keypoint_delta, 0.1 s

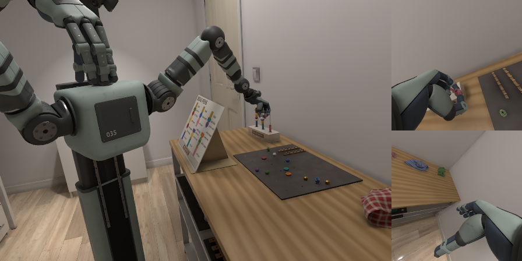R -148 15 373, 0 100 0, 70 0 -71, 81, tips 13 -10 103, 18 89 104, 3 90 105, -11 90 102. L 308 323 1210, 15 97 -18, -79 1 -61, 5, tips 14 -26 90, 16 -49 92, 5 -38 54, -8 -35 49. Base. Camera 482, -3 28 96, 100 9 0

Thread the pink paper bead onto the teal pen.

R500500500500500500500500500 L508487553502500502496500495t500497498i500503498m500500500r500500500 B500500500
